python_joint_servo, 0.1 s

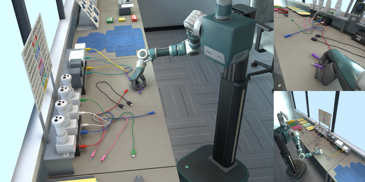R joints -34 26 44 89 86 -71 -43, 241 -436 -3, -1 46 -89, 100 3 0, 2, tips 18 34 107, 19 57 108, 7 43 74, -10 40 66, -21 39 59. Torso joints 734. Base. Camera 1193 981 1168, -45 -69 -57, -82 57 -5
arm.servo_j([-0.594, 0.462, 0.768, 1.562, 1.508, -1.239, -0.753])
arm.gripper.move(0.002)
arm.move_thumb(0.018, 0.034, 0.107)
arm.move_index(0.019, 0.057, 0.108)
arm.move_middle(0.007, 0.043, 0.074)
arm.move_ring(-0.010, 0.040, 0.066)
arm.move_little(-0.021, 0.039, 0.059)
torso.move(0.734)
base.move(0.000, 0.000, 0.000)

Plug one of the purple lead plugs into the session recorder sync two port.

arm.servo_j([-0.613, 0.466, 0.783, 1.600, 1.511, -1.250, -0.720])
arm.gripper.move(0.001)
arm.move_thumb(0.018, 0.040, 0.104)
arm.move_index(0.020, 0.050, 0.105)
arm.move_middle(0.007, 0.044, 0.074)
arm.move_ring(-0.010, 0.040, 0.064)
arm.move_little(-0.021, 0.039, 0.058)
